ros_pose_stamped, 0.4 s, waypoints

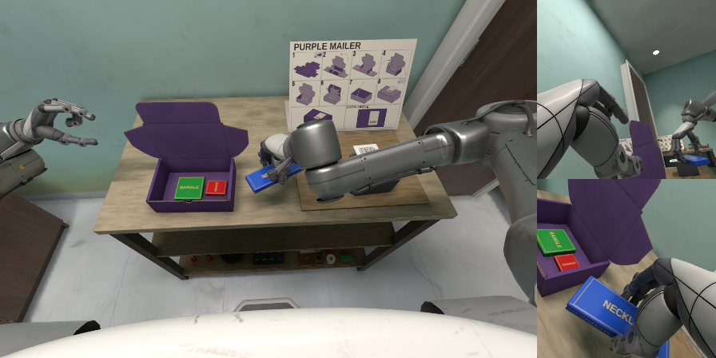R 493 -35 956, 0 1 -100, 89 46 0, 49, tips 13 15 134, 25 80 136, 7 80 135, -11 80 131. L 564 414 1062, -12 -93 -34, -32 36 -88, 34, tips 13 -16 134, 16 -85 136, 6 -47 81, -11 -43 72. Base. Head -3 56. Camera 126 -2 1472, 55 -3 -83, -5 -100 0
right_pose: {position: {x: 0.4933, y: -0.0347, z: 0.9556}, orientation: {x: -0.519, y: -0.855, z: -0.003, w: 0.001}}
right_gripper: {position: 0.0489}
right_thumb: {thumb_x: 0.0127, thumb_y: 0.0149, thumb_z: 0.1340}
right_index: {index_x: 0.0248, index_y: 0.0798, index_z: 0.1356}
right_middle: {middle_x: 0.0067, middle_y: 0.0801, middle_z: 0.1354}
right_ring: {ring_x: -0.0113, ring_y: 0.0803, ring_z: 0.1310}
left_pose: {position: {x: 0.5641, y: 0.4136, z: 1.0618}, orientation: {x: 0.102, y: -0.812, z: 0.558, w: 0.141}}
left_gripper: {position: 0.0342}
left_thumb: {thumb_x: 0.0128, thumb_y: -0.0157, thumb_z: 0.1342}
left_index: {index_x: 0.0164, index_y: -0.0852, index_z: 0.1356}
left_middle: {middle_x: 0.0063, middle_y: -0.0469, middle_z: 0.0806}
left_ring: {ring_x: -0.0108, ring_y: -0.0434, ring_z: 0.0717}
base: {forward: 0.0000, left: 0.0000, turn_left: 0.000}
head: {pan: -0.050, tilt: 0.982}

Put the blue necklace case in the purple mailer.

right_pose: {position: {x: 0.5072, y: 0.1094, z: 0.9488}, orientation: {x: -0.644, y: -0.765, z: -0.002, w: -0.002}}
right_gripper: {position: 0.0341}
right_thumb: {thumb_x: 0.0127, thumb_y: 0.0519, thumb_z: 0.1250}
right_index: {index_x: 0.0229, index_y: 0.0580, index_z: 0.1302}
right_middle: {middle_x: 0.0058, middle_y: 0.0678, middle_z: 0.1320}
right_ring: {ring_x: -0.0112, ring_y: 0.0760, ring_z: 0.1303}
left_pose: {position: {x: 0.5641, y: 0.4140, z: 1.0617}, orientation: {x: 0.102, y: -0.812, z: 0.558, w: 0.141}}
left_thumb: {thumb_x: 0.0126, thumb_y: -0.0159, thumb_z: 0.1341}
left_index: {index_x: 0.0163, index_y: -0.0853, index_z: 0.1356}
left_middle: {middle_x: 0.0063, middle_y: -0.0469, middle_z: 0.0807}
left_ring: {ring_x: -0.0108, ring_y: -0.0434, ring_z: 0.0718}
head: {pan: -0.052, tilt: 0.980}
